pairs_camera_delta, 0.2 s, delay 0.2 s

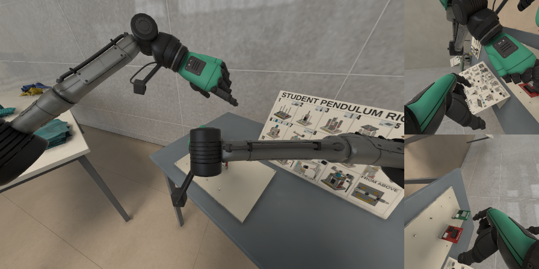R 32 54 428, 54 29 79, -69 -39 61, 61, tips 15 -3 124, 15 101 125, 6 44 74, -10 40 66, -22 39 60. L 51 -102 383, 52 26 81, -71 -39 59, 59, tips 15 4 125, 15 -96 125, 6 -44 75, -10 -40 66, -21 -39 60. Base. Head 6 21. Camera 1209, -3 -82 -57

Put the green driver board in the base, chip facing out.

R: position x=-39 y=-12 z=+75 rotation rx=-0.1 ry=-0.8 rz=+0.0 grip=-29 thumb thumb_x=+0 thumb_y=+20 thumb_z=-17 index index_x=+0 index_y=-21 index_z=-15 middle middle_x=+0 middle_y=+0 middle_z=+0 ring ring_x=+0 ring_y=+0 ring_z=+0 little little_x=+0 little_y=+0 little_z=+0 | L: position x=-2 y=+1 z=-3 rotation rx=+0.3 ry=-0.4 rz=-0.3 grip=-28 thumb thumb_x=+1 thumb_y=-20 thumb_z=-17 index index_x=+1 index_y=+21 index_z=-17 middle middle_x=+0 middle_y=+0 middle_z=+0 ring ring_x=+0 ring_y=+0 ring_z=+0 little little_x=+1 little_y=+0 little_z=-1 | base forward=+0 left=+0 turn_left=+0.0
